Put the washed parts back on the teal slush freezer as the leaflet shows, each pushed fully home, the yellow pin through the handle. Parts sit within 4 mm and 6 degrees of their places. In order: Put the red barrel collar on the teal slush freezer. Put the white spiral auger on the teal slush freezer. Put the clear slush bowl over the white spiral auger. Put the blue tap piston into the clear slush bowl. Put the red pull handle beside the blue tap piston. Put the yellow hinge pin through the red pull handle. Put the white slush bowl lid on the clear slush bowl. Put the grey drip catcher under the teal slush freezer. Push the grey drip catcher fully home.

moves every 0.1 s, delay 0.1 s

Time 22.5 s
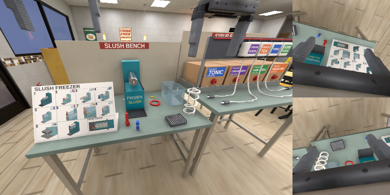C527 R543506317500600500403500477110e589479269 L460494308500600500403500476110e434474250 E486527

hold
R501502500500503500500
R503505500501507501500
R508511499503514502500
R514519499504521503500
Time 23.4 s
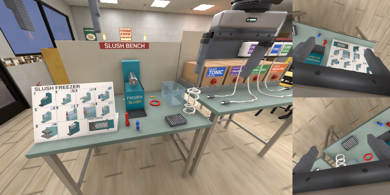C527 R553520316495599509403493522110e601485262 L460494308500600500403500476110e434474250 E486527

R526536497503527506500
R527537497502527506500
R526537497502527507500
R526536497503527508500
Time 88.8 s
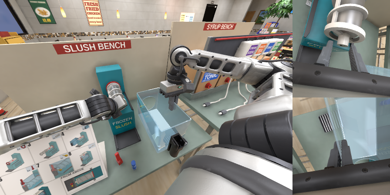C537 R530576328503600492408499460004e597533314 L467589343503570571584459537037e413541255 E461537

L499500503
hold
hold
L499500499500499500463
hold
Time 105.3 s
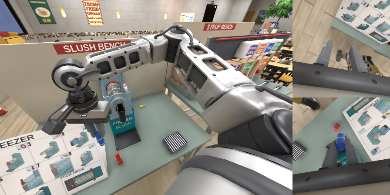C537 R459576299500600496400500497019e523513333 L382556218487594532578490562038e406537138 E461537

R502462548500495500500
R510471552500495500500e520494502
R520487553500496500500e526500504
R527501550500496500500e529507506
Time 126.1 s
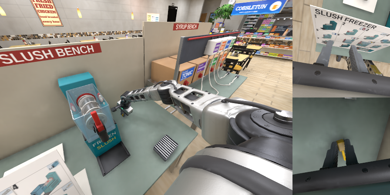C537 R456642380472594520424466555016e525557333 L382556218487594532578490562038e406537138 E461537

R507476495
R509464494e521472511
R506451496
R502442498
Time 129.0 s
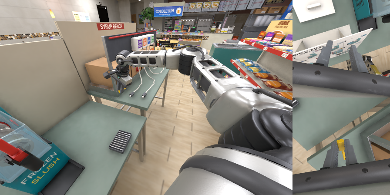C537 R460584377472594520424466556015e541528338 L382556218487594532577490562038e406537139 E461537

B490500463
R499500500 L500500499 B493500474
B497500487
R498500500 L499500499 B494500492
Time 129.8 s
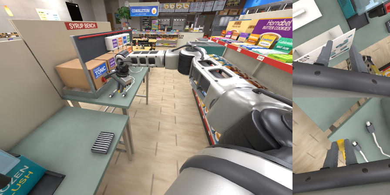C537 R460585377473594520424466555015e541528338 L382556218487594532578490562038e407537138 E461537

B462501467
B478500481
R498502501 L499501500
hold
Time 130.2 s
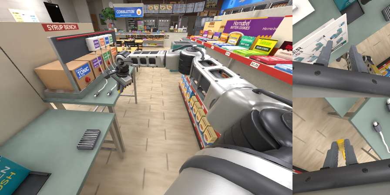C536 R459584377472594520424465555015e541528339 L382556218486594532577490562038e406537139 E461537

hold
hold
R501499499
hold
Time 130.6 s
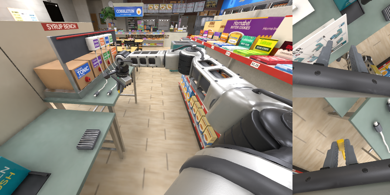C537 R459585377472594520424466555015e541528338 L382556218487594532578490562038e406537138 E461537

hold
hold
E502500
E515499
E542498
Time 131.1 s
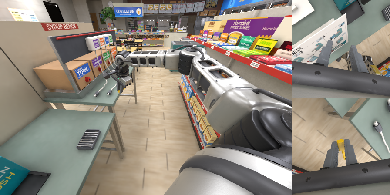C537 R460585377472594520424466555015e541528338 L382556218487594532578490562038e406537138 E461537

E575496
E607494
E632492
E646491
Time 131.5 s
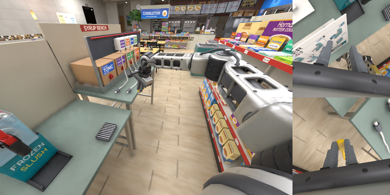C536 R500585382478594527441466573015e568528324 L384556248495594534591490540038e387537165 E476536

E649490
E639491
E619492
E589494
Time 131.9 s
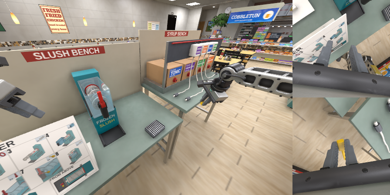C534 R591586353498594534495466594015e612529265 L418557313516594530597490479038e372538244 E512534

E553497
hold
hold
hold
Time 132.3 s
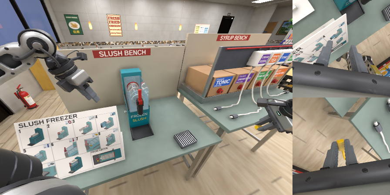C532 R625586320509594533523466591015e619530230 L448558333525594524586490451038e383539281 E529533

hold
hold
hold
R504497502502503502500
R507493505504507504500
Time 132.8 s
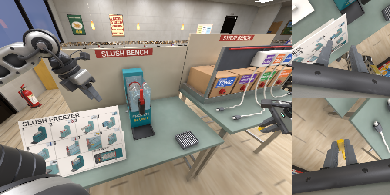C532 R626586319509594533524465591015e619529228 L449558334525594524586490450038e384539282 E530533

R507490509508514509500
R504489513512519513500
R501488514513521515500
R498487515512521516500
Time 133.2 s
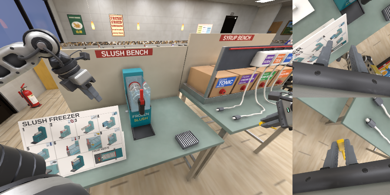C532 R628582323504590544549460577015e619530227 L449558334525594524586490450038e384539282 E530533

R494487516512521517500
R491488516512520518500
R489488515511519520500
R489487516511519521500
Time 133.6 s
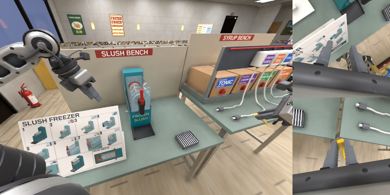C532 R625577330497580559579465550015e620532226 L449558334525594524586490450038e384539282 E530533

R487488516510518521500
R485488516509517522500
R483488517509516523500
R482488517509516524500
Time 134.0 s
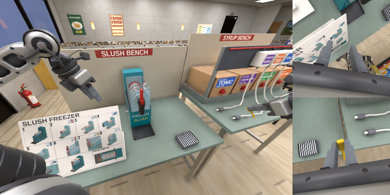C532 R619571337490569572597489523015e620534225 L449558334525594524586490450038e384539282 E530533

R481489517509515525500e499503502
R480489516508513525500e498501503
R479490516507512526500e499503505
R478489517507512526500e497506506
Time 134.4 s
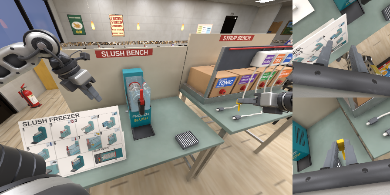C532 R611566344484554582597525503015e620536226 L449558334525594524586490450038e384539282 E530533

R476490517507511527500e497507509
R474490517506509527500e496506510
R473491516506508528500e496504509
R471491516506507529500e495504511
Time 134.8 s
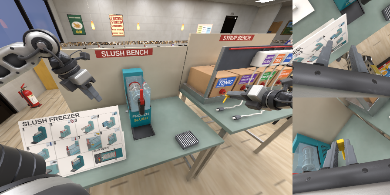C532 R600562352478538590579561493015e618538230 L449558334525594524586490450038e384539282 E530533

R470492517505506529500e493504515
R467493517504504528500e491502518
R464494517504503529500 Le500500500
R461495517504503529500
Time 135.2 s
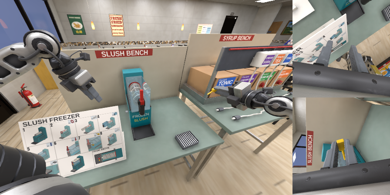C532 R587559359473521594545589494015e615540236 L449558334525594524586490450038e384539282 E530533

R456498517504502529500e484496525
R452498517504500527500e481508526
R446506517502499520500e476505529
R442510516501500510500e471499533
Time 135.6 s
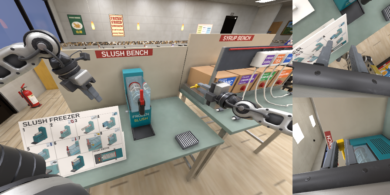C532 R567558366469503595505600498015e609540246 L449558334525594524586490450038e384539282 E530533

R440514513501500503500e468497532
R441520509e467500528
R442523505e465505526
R443529501e464512523
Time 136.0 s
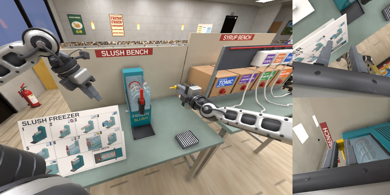C532 R541564372468500595500600499015e595539260 L449557334525594524586490450038e384539283 E530533

R446533497
R451534494
R463528493
R476519494
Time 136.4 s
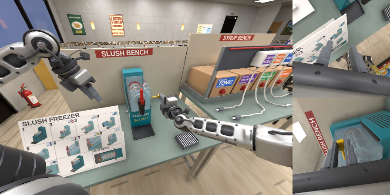C532 R519579370468501595500600499015e581547268 L449558334525594524586490450038e384539282 E530533

R489510497
R497503499
R500500500
hold
R499500500
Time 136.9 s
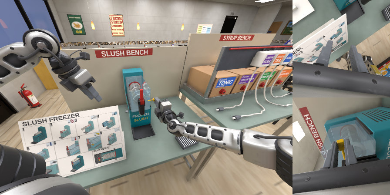C532 R514582369468501595500600499015e576551269 L449558334525594524586490450038e384539282 E530533

R495499498
R491499496499501501500
R489499496
R490499497500500500500e494497503
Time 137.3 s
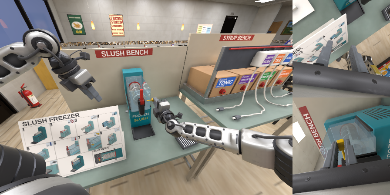C532 R512582368469501595499600498015e576551269 L449558334525594524586490450038e384539282 E530533

R492500498e494497503
R493500498
R492500497
R491500497
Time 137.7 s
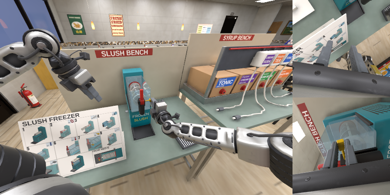C532 R508582367469501595499600499015e573550270 L449558334525594524586490450038e384539282 E530533

R490500497
R490500498
R490500498
R492500498
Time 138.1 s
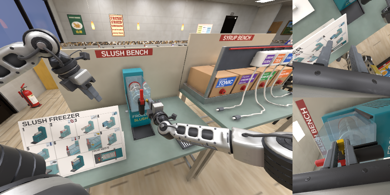C532 R504582366469501595499600499015e571551271 L449558334525594524586490450038e384539282 E530533

R493500498
R494500498
hold
hold
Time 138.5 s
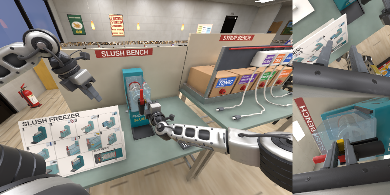C532 R502582365469501595499600499015e569551271 L449558334525594524586490450038e384539282 E530533

R499500500
R500500500500500500518
hold
hold
hold
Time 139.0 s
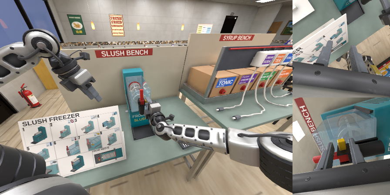C532 R502582365469501595499600499033e569551271 L449558334525594524586490450038e384539282 E530533

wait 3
R504500494
R509500485
R515500475e524494493
R520499469499500501500e530491490
